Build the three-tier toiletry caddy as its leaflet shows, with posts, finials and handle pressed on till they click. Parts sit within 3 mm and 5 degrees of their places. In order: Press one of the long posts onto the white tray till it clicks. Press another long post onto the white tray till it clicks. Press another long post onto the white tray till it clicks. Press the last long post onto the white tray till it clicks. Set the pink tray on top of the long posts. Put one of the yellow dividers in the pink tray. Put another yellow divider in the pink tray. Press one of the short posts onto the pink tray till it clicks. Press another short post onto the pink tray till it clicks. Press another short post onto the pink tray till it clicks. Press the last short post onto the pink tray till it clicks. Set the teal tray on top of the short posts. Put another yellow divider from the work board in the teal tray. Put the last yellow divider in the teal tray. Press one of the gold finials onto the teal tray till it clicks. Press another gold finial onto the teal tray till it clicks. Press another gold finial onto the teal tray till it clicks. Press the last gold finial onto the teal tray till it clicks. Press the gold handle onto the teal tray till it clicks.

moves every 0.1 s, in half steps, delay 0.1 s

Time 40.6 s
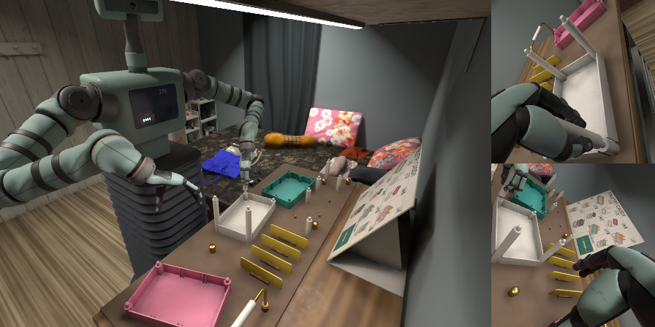C526 R455590373508600503596491528080t513490603i518589604m503590605e359566355 L495620453499600500497500600011t512474605i518451606m504449605e508565548

L502504500
L500510502
L498514501
L500510502
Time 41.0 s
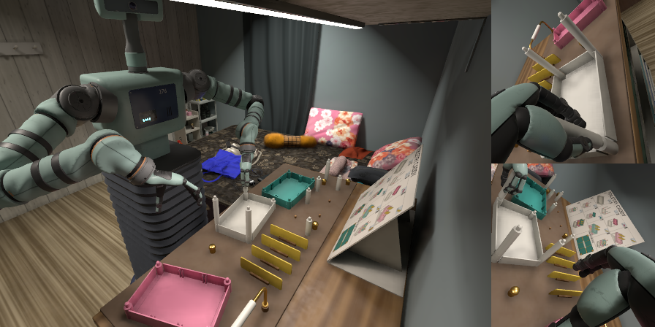C526 R455590373508600503596491528080t513490603i518589604m503590605e359566355 L495622453499600500497500600011t512474605i518451606m504449605e507566548

hold
hold
hold
L498504500502500499500
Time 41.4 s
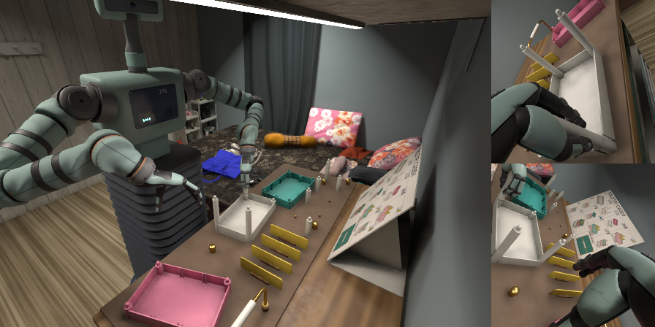C526 R455590373508600503596491528080t513490603i518589604m503590605e359566355 L495623453499600500497500600011t512474605i518451606m504449605e507567548

L499514498504500499500
L499516498504500499500
L500520500504500499500t502487497
L500526500504500501500t502486496i499506498
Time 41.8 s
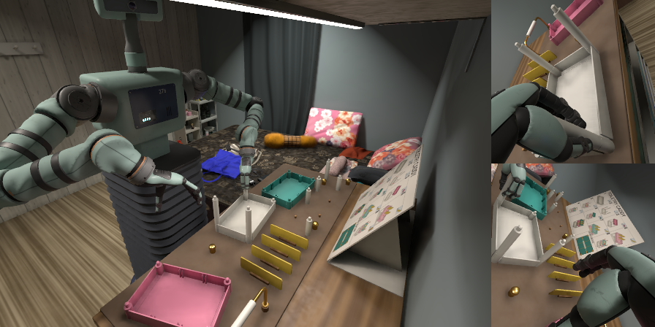C526 R454589373508600503596491528080t513490603i518589604m503590605e359566355 L495625453500600503497497600011t512474605i518452605m504450605e507568546

L500526498506500501500t501484495i499508497m500504499
L500524500i499508497
hold
hold
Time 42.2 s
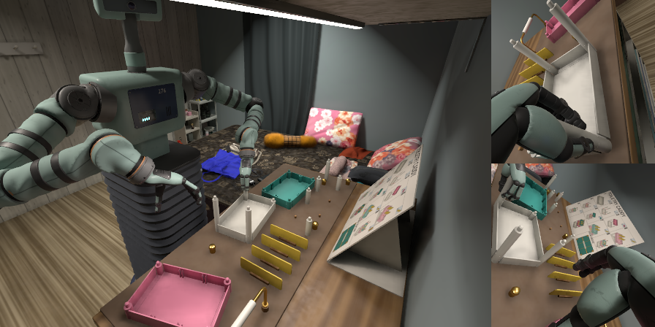C526 R454589374508600503596491528080t513490603i518589604m503590605e360566355 L495626452500600505497495600010t513475605i517454604m504452604e507568544

L501512502t500491498i500503499m500501500
L501504502t500499500i500499500m500499500
L502500500t500501500i500499500m500499500
L501496502t500501500i500498500m500498500
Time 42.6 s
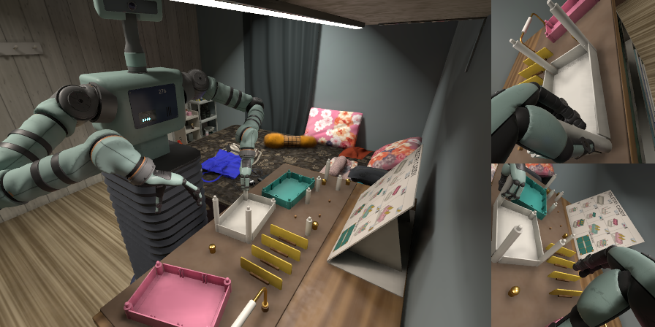C526 R454590373508600503596491528080t513490603i518589604m503590605e360566355 L495626452499600505497495600012t513477605i518453605m504451604e508568544

L500494502t500501500i500498500m500498500
Lt500502500i500497500m500497500
Lt499507499i500489500m500491500
L500494502t499512499i500485501m500487501
